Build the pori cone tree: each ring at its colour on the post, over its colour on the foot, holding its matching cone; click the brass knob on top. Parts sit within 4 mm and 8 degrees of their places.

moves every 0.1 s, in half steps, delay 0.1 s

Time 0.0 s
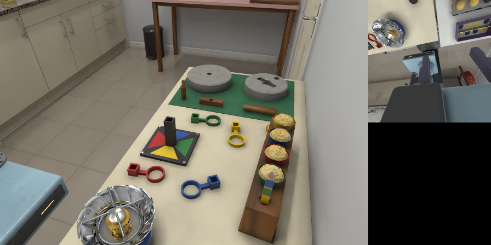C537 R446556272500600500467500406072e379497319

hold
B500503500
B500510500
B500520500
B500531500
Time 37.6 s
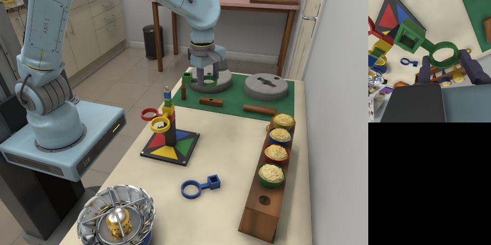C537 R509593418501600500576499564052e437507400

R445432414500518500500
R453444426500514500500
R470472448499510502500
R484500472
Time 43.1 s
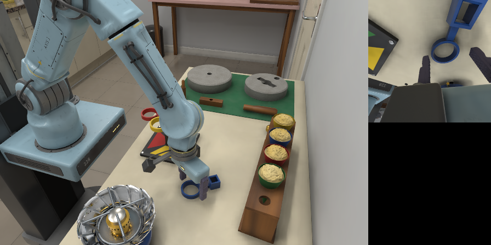C537 R497639366500600500561500420071e451521382

R503508497
R502500496
hold
R500500500
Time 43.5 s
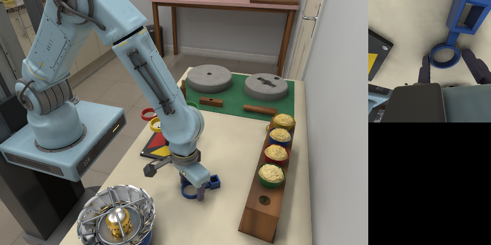C537 R497642365500600500561500420058e452523381

R500500500500500500490
hold
R500500500
hold
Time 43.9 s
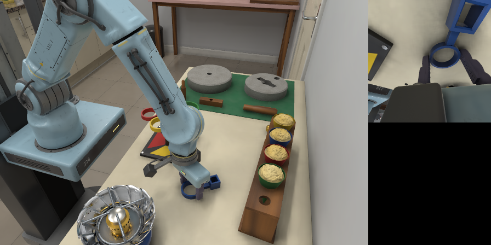C537 R497641365500600499561500420053e452523381

hold
R500500500500500500494
R500498500
R500484500
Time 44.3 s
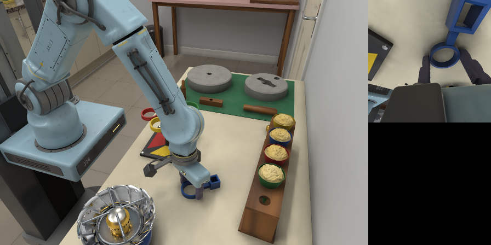C537 R497641365500600499561500420053e452523381

R500470500
R500460500
R500462500
R500476500
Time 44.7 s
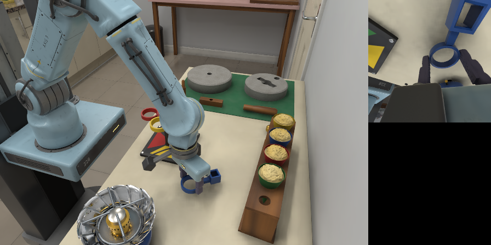C537 R497635365500600499561499420053e449520383

hold
hold
R500500500
hold
R500490500501506498500
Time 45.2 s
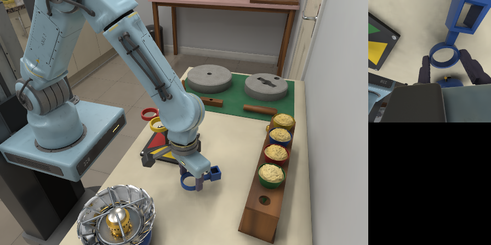C537 R497633365500600499561500420053e448518384

R500474500503516499500
R499448502502534501500
R499418502500554500500
R499394513500570500500
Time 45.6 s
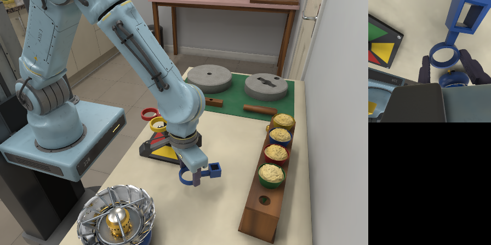C537 R497624365500600500544500410053e445515386

R501386529502582501500
R503392549504586502500
R503406571504586502500
R503418590501586503500
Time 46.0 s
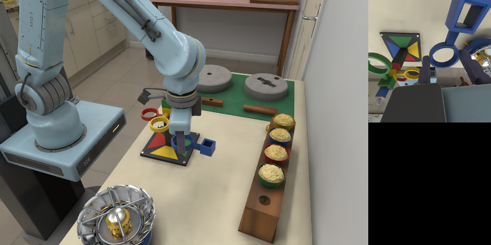C537 R497601373500600501484501401053e435506399

R505428602501582503500
R505434606501580503500
R504436604503578503500
R504438606503580503500
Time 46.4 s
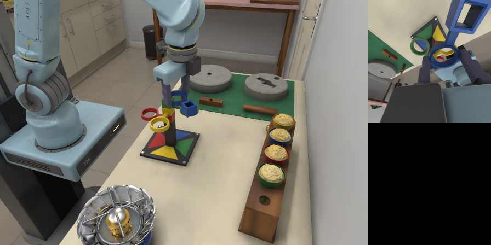C537 R498585395500600501429500430053e426501411

R505442602501578503500
R505456591501574503500
R504484569501566503500
R502508546502552501500
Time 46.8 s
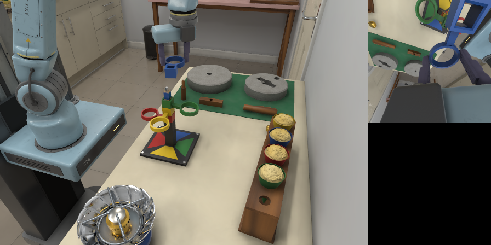C537 R498574416499600502402499480053e420499418

R502522522500528500500
R500522504
R501514498
R500506500
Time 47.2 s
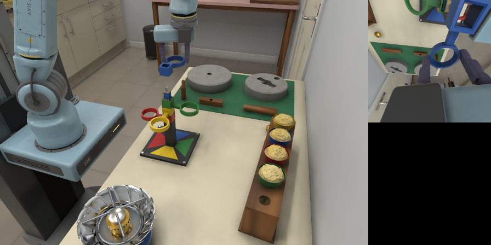C537 R499577420499600502400499499053e421499420

R500504500500500500500
hold
hold
hold
R498518499
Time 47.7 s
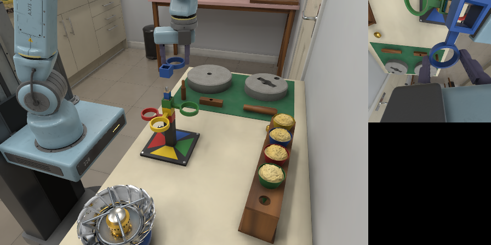C537 R499578420499600502400499499053e422499420

R498540499
R499552497
R498552499
R500542500
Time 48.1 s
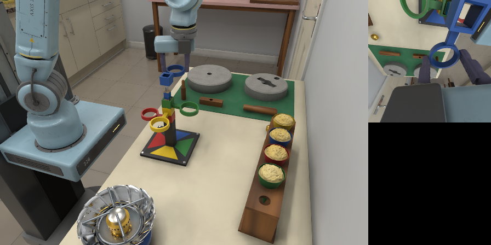C537 R498584420499600502400499498053e424500420

R502532501
R500530500
R500528500
R500520500
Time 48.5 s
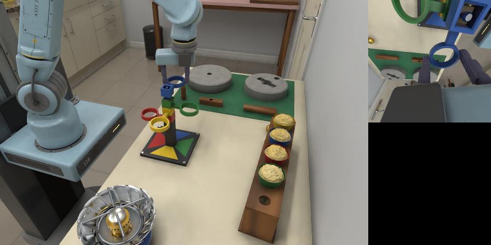C537 R498594419499600502400499498053e428501421

R499510502500500500510
R499502502500500500504
hold
hold
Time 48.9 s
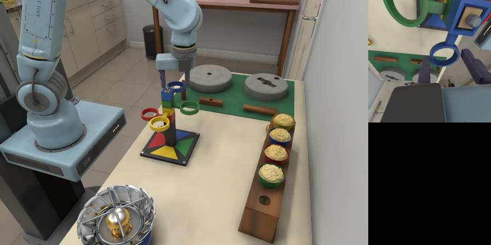C537 R498597420499600502400499498057e429502421

R501500498500500500506
R503500499
R504500500
hold
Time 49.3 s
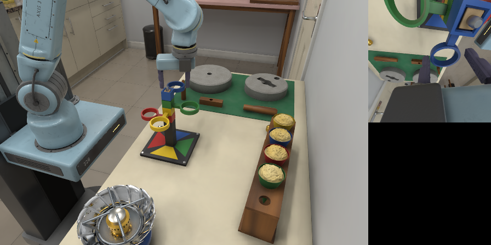C537 R499597420499600502400499499063e429502421

R502500501
hold
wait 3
R500484500
R501466498500496500509
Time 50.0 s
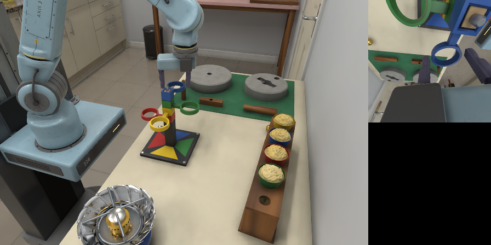C537 R499596420499600502400499498063e430502421

R502440494500470500500
R508424490501440498500
R520434478499426497500
R532456466499420497500
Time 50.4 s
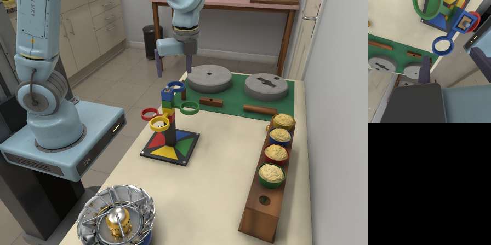C537 R500584419499600502403500475072e425500419

R549488449498416499500
R560514434498416499500
R570534425501416498500
R574542421501416498500
